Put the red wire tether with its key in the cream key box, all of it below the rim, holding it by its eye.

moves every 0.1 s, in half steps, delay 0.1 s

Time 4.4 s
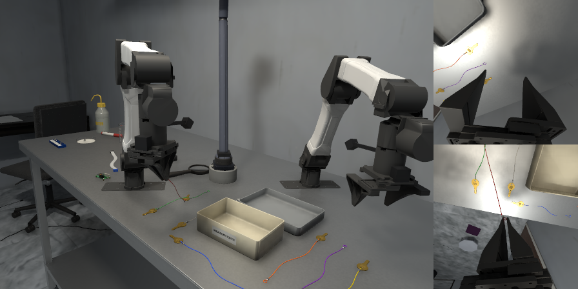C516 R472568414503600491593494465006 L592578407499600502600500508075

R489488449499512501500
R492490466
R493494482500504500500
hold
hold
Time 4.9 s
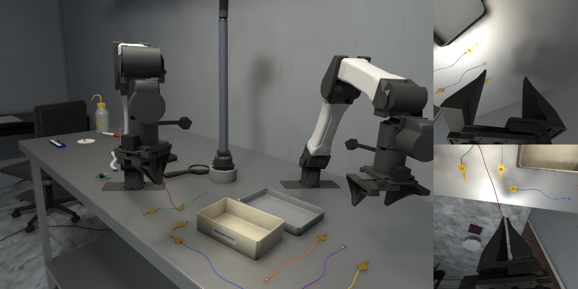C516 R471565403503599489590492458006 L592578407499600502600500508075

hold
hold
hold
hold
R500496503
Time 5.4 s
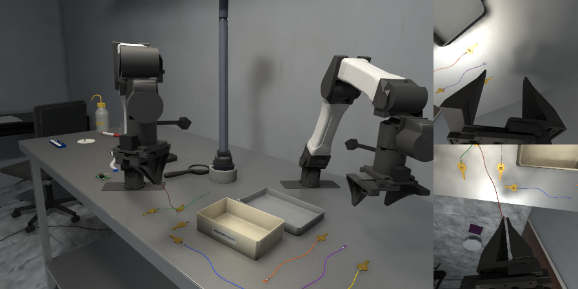C516 R470565402503599489590492458006 L592578407499600502600500508075

R501490507500500500500
R501482521494502497500
R508472540489502494500
R513464565483500491500
R519460582480500488500
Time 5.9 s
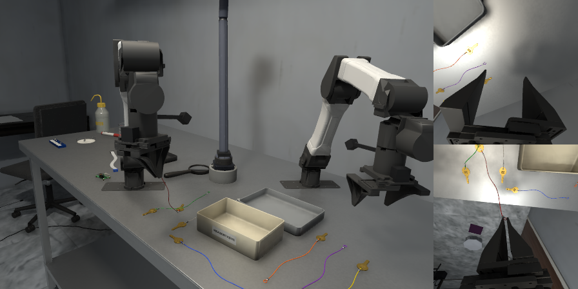C516 R471561408505599485590489458006 L592578407499600502600500508075

R522462599479502484500
R523466609479502481500
R523470609480500477500
R521470608483498474500
R517464595486498474500
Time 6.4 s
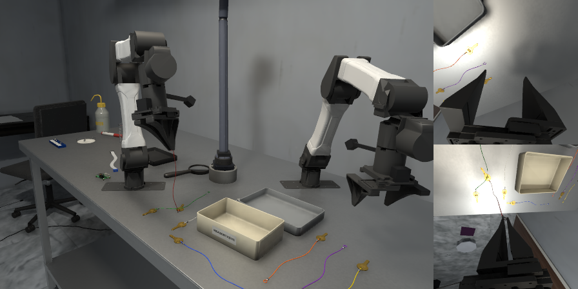C516 R476553431517594470587471460006 L592578407499600502600500508075

R515460578489498477500
R515454558492498480500
R511452537493496484500
R511442514493496487500
R514430500489494486500
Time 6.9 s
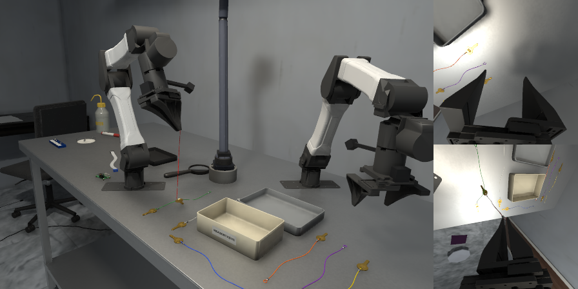C516 R480541447534586461581452465006 L592578407499600502600500508075

R520422486487494487500
R529418475486494489500
R541426462489496491500
R550438451492496494500
R559456440493494499500
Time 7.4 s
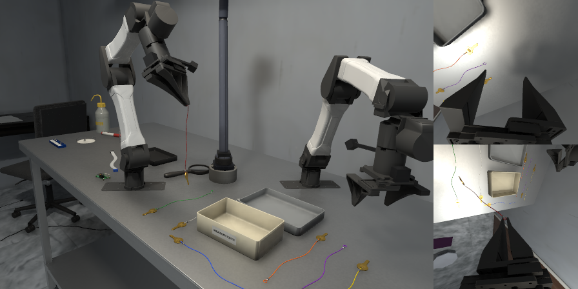C516 R487523441543577453577441474006 L592578407499600502600500508075

R560474436
R563492430499496504500
R567504429501496507500
R570522431506496509500
R564538440507496510500
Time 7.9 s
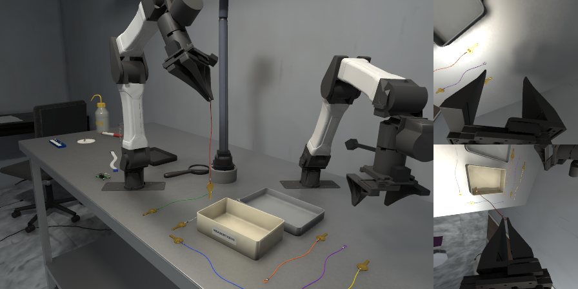C516 R502519424543577454579443478006 L592578407499600502600500508075

R554554447508498511500
R549562452510498513500
R543568455513498513500
R540570458514498514500
R533578465515498516500
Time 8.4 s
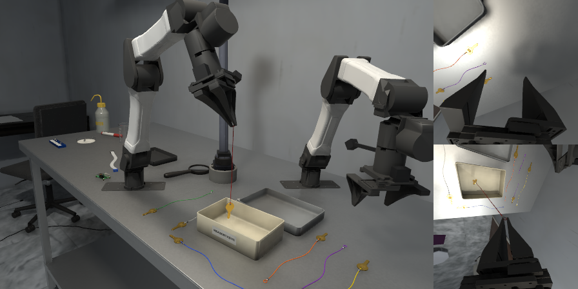C516 R514533411536585462584453474006 L592578407499600502600500508075

R524580471515498516500
R519578479515498516500
R517568483513498516500
R514550489508498511500
R507528493506500506500
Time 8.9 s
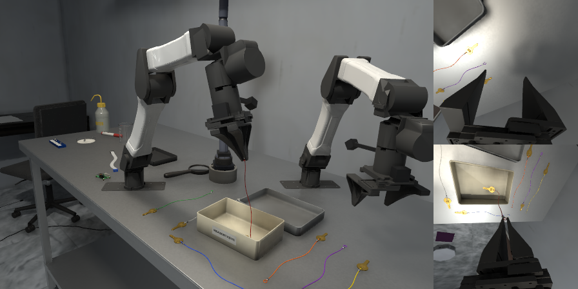C516 R520551405526592472589466471006 L592578407499600502600500508075

R503510497
hold
R500504500
hold
hold
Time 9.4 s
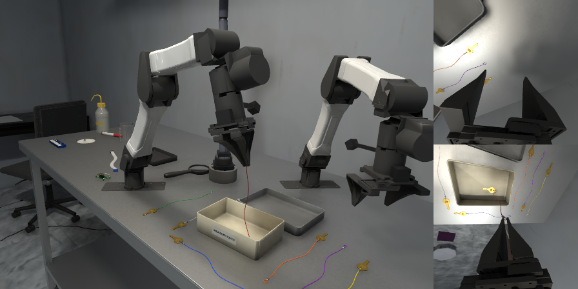C516 R521552404525593473589467470006 L592578407499600502600500508075

hold
hold
hold
hold
hold
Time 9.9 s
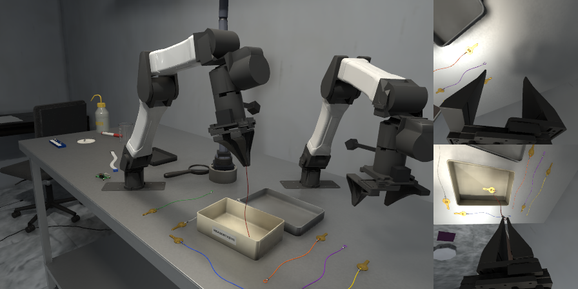C516 R521552404525593473589467470006 L592578407499600502600500508075

hold
hold
hold
R484524504507502507500
R467544507514506514500
R450566515522508520500
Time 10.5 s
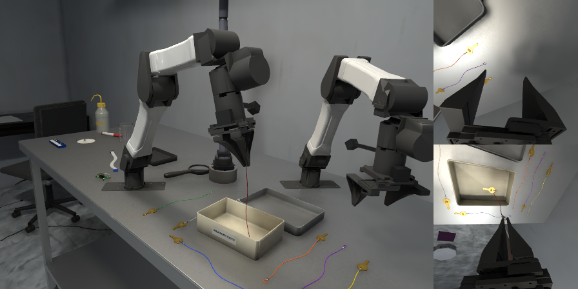C516 R520553404524593474590468469006 L592578407499600502600500508075

R443574519524508521500
R460584531525502523500
R488584545522496520500
R512582550517490517500
R526582550513484516500
